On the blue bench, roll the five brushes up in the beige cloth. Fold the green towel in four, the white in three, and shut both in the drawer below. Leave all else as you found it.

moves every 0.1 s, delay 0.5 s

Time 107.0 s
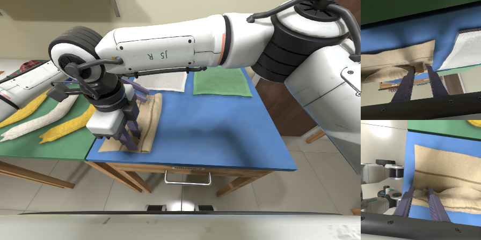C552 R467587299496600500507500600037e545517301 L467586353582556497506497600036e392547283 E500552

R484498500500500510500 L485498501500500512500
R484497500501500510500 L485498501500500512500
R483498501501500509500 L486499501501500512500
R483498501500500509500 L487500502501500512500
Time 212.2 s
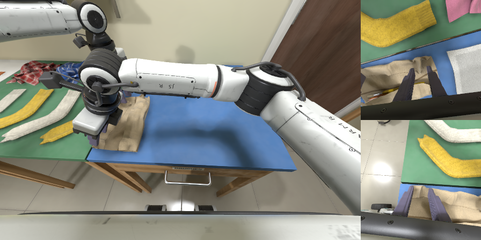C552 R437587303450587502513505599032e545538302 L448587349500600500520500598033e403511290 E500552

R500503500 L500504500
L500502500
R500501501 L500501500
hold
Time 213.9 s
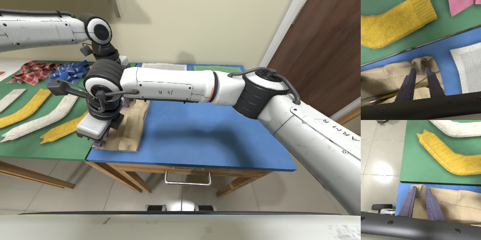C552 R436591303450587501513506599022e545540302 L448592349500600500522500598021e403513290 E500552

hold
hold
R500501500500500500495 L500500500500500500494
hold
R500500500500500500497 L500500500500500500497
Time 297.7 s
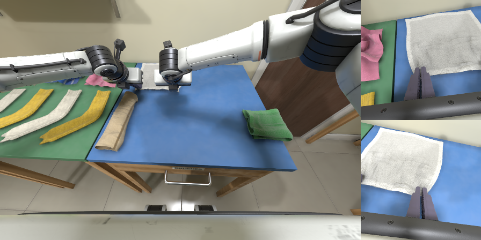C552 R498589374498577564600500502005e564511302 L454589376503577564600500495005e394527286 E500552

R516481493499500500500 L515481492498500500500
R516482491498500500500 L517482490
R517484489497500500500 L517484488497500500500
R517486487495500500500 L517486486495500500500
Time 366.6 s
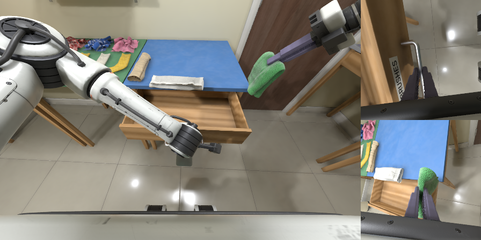C552 R587556364452580536585553496009e628508265 L508621312502591540496540409012e445522304 E500552

L500501486
L500501485496500500500
L500501485
L500501486
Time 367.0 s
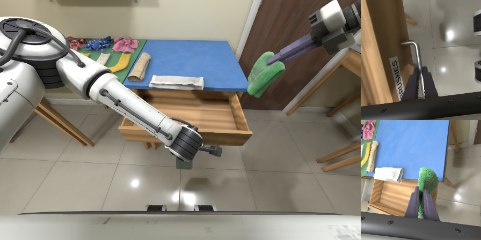C552 R587555364452580536585553496009e628508265 L508621309501592538496538408012e445522304 E500552

L500501488497501500500
L500501490
hold
hold
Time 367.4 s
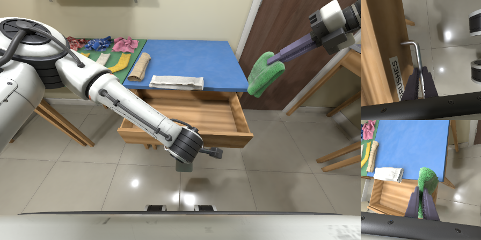C552 R587555364452580536585553496009e628508265 L508621306501593537496537407012e445522304 E500552

L500500500500500500500
hold
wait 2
L500500495498500500507
L500501492497501500510
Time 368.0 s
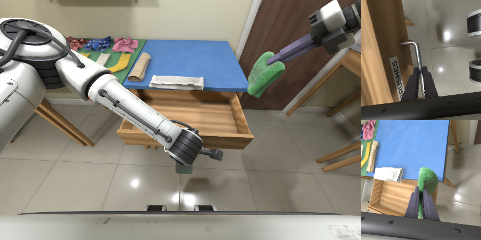C552 R587555364452580536585553496009e628508265 L508621305501593536496536407012e445522304 E500552

L501501491496501500508
L501501493497500500512
L500501496498500500500
L500501495
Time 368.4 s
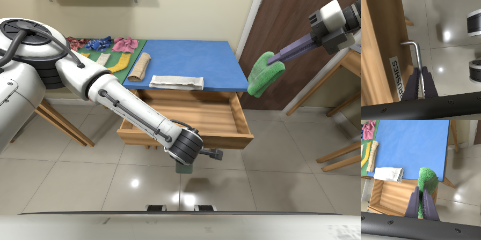C552 R587555364452580536585553497009e628508265 L508621306501593536496536407012e445522305 E500552

hold
hold
hold
hold
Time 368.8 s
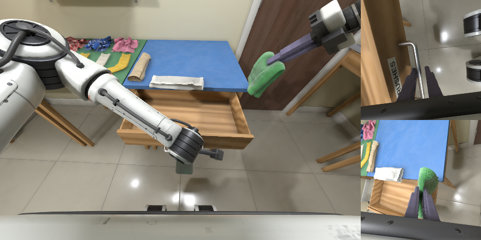C552 R587555364452580536585553496009e628508265 L508621304502594533496533406029e445523305 E500552

R495500495 L500493496
R490500491 L500484493499500500503
R483500488 L499474490
R476501488 L498467490499501500505
R472501490 L495466492498500501500
R471501492 L491467494497500501500
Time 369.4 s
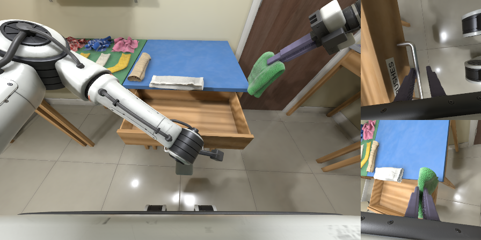C552 R586556363452580536585553496009e629508264 L508620303501595533496533406030e445522304 E500552

R471501493 L487467495497500500500e479478492
R471501494 L484468495497500500505
R471501495 L480471496
R471502496 L477474498498500501504
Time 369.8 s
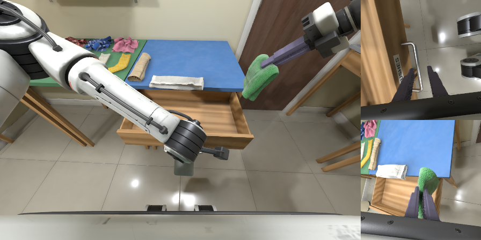C552 R577556359452580537585553496009e630508262 L507607299501595531495531405035e441514303 E500552

R471502496 L473478501
R471502496 L470482503501500500500
R471502496 L467485505
R471503496 L467487507501500500505
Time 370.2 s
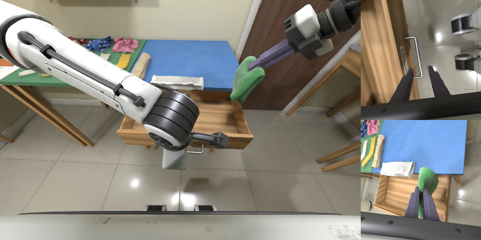C552 R564556356452580536585553496009e628506263 L500593297502596527495527404040e431506299 E500552

R471503497 L467489508501499501500
R471503497 L466491508502500501500e464501477
R471503497 L466492509e463503474
R471503498 L466492510501500500504
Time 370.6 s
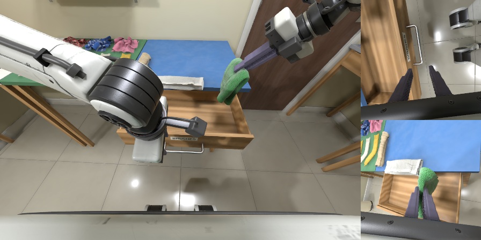C552 R552557354452580536585553496009e625503267 L487585298502596527495527404044e414503293 E500552

R471504499 L466492511501499500500
R471504499e481488512 L467492511502499501503
R472503500 L467491511502500501500
R472503500 L467491512502500500500
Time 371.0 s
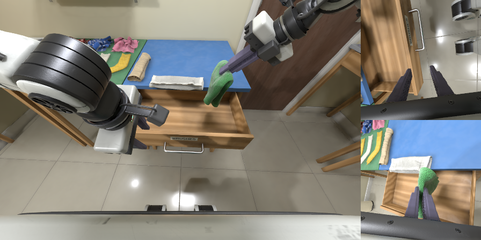C552 R539559353452580536585553496009e620499271 L473580301502596529495529405049e397504283 E500552

R471504500 L467491514503500500500
R471505500 L467491515504500501500
R471505501 L469491517505500501500
R472505501 L470492518505499500503
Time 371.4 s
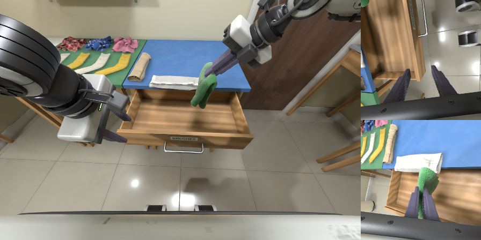C552 R526560352452580536585553497009e612495276 L458577306502595531495531405056e383510270 E500552

R472504502 L470492520504499500500
R472504502 L471493520504500500500
R473504502 L473494519504500500500
R476504502 L476494517504500500500
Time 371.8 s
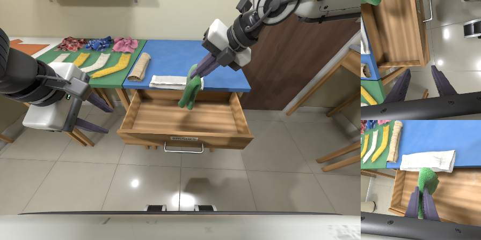C552 R513563353452580536585553496009e603492282 L444573312502593536495536407056e374516258 E500552

R482503501 L482495514503500500500
R488502501 L488497511502500500500
R494501501 L494499506
L498500502501499501500
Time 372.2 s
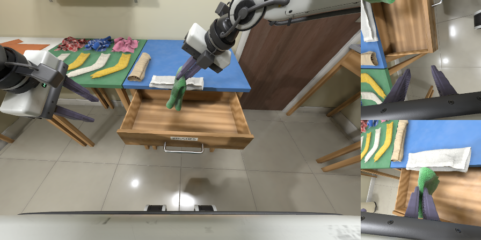C552 R501564353452580536585553496009e592490287 L431570321502591542496542409059e370522249 E500552

R500500500
L500500499500500500500
hold
hold
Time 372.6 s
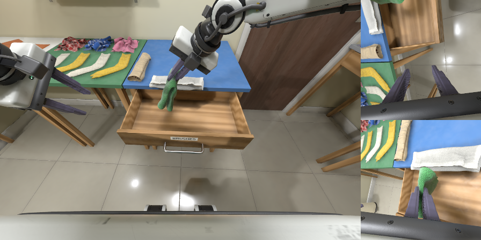C552 R495566354452580536585553496009e587490289 L426569325503590544495544410059e369523246 E500552

hold
R495501500
R488502500
R482505501
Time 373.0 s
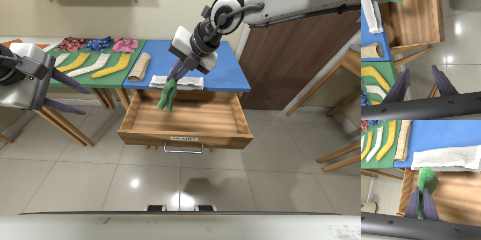C552 R495566354452580536585553497009e587490289 L425569325502589545495545411059e369524246 E500552

R479506501
R477508501
R477509502
R478510502
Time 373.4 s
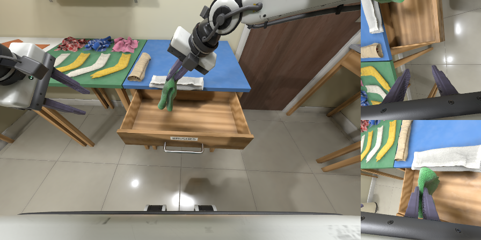C552 R493566354452580536585553497009e585490289 L425568325502589545496545411059e369524246 E500552

R479511501
R480512502
R480513502
R481514502
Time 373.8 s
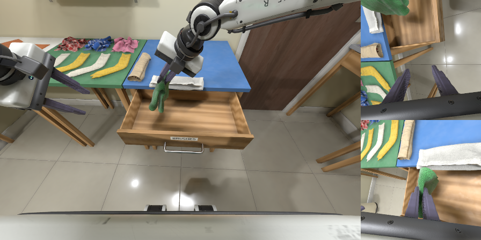C552 R483569355452580536585553496009e576491292 L425568325502589545496545411059e369523246 E500552

R482515502
R483516502
R484517502
R485518502
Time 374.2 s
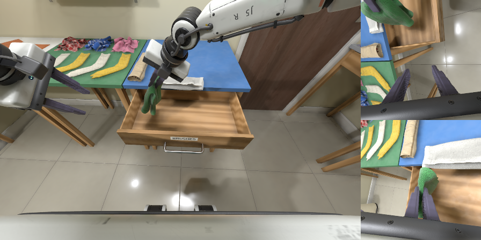C552 R474575355452580536585553496009e567494295 L425568325502589545496545411059e369523246 E500552

R488520502
R491520502
R495518502
R497514502
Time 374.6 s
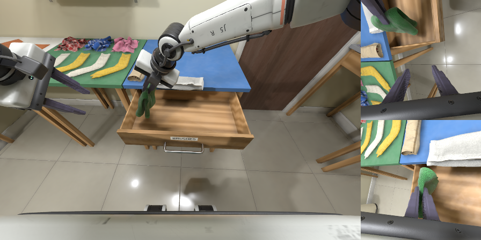C552 R466582356452580536585553497009e559499297 L425568325502589545496545411059e369523246 E500552

R499510501
R500506500
hold
hold
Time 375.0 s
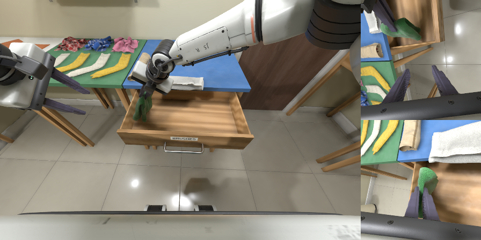C552 R462590357452580536585553496009e553504299 L425569325502589545496545411059e369523246 E500552

hold
R504503500
R508506500500500501500
R510508500500500502500
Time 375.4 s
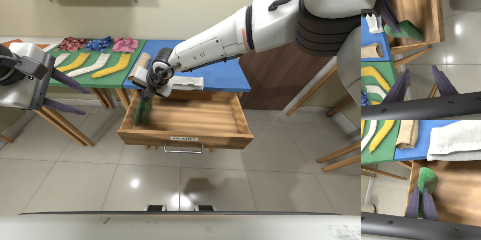C552 R462593357452580536585553496009e552505299 L425568325502589545496545411059e369524246 E500552

R511508500500500502500e506498500
R511508500500500502500
R511506501500500502500
R510507500500500502500
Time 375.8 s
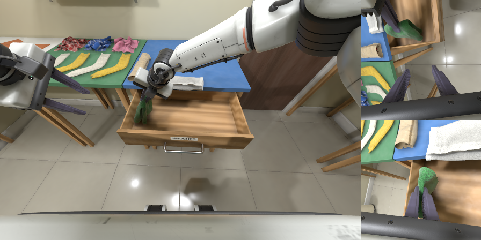C552 R463594357451579536584554496009e554505299 L425569325502589545496545411059e369524246 E500552

R510507499500500503500
R510507499500500503500
R511506500500500502500
R510507500500500502500
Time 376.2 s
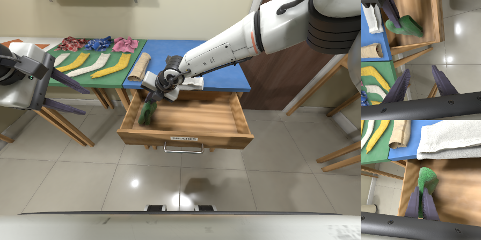C552 R468598357448577536582557496009e557505300 L425568325502589545496545411059e369523246 E500552

R510508501500500503500
R510508500500500503500
R510508500500500503500
R509507501
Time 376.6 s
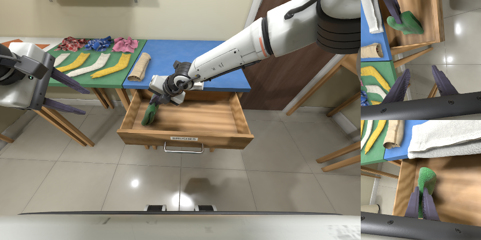C552 R473601357445575536580560497009e560505300 L425568325502589545496545411059e369523246 E500552

R508508500500500502500
R505505500
hold
hold
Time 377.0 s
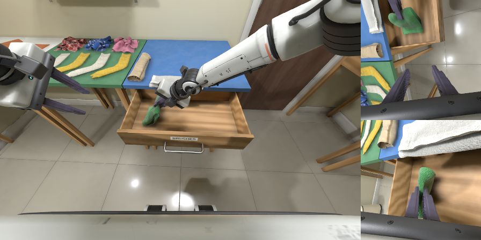C552 R477604357442573537578563497009e563506300 L425568325502589545496545411059e369523246 E500552

hold
R501502500500500501500
R503504500
R505506500500500502500
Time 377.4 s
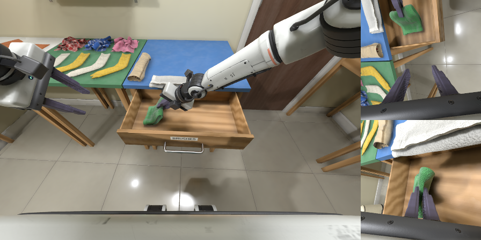C552 R479606357441572537577564497009e564506301 L425568325502589545496545411059e369523246 E500552

R506506500
R506508500500500502500
R506508501
R507508501500500502500
R507507501e502505502
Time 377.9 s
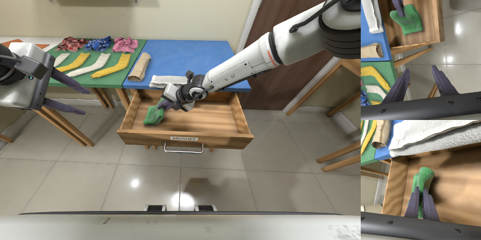C552 R481608357441572537576565497009e564507301 L425568325502589545496545411059e369523246 E500552

R506508500e503504501
R505508500e504507502 L500500500
R506508501e506507502
R505507501e507508502
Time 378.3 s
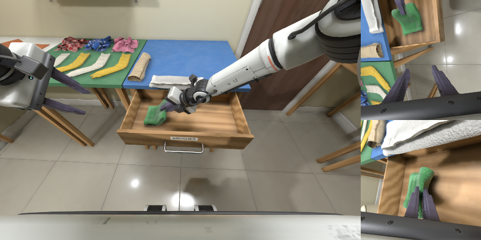C552 R483611358439570536575566497009e566510302 L425568325502589545496545411059e369523246 E500552

R504505501e505506501
R503504500e502504501
Re501500500
Re500500500
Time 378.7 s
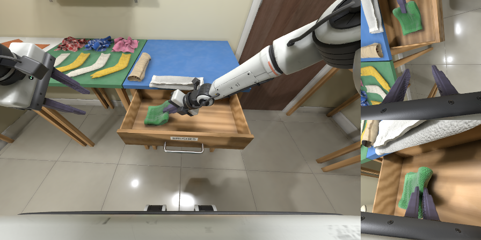C552 R486615358439570536574567497009e568512302 L425568325502589545496545411059e369523246 E500552

Re501501500
Re501501500
Re501501500 Le500496499
Re500500500
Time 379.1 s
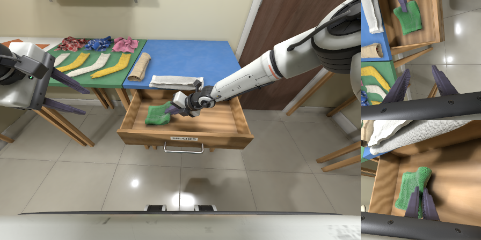C552 R487617358439570537574567497009e569514303 L425568325502589545496545411059e369523246 E500552

R500500500500500500510
hold
R501499501500500501512
R501498500e503500500
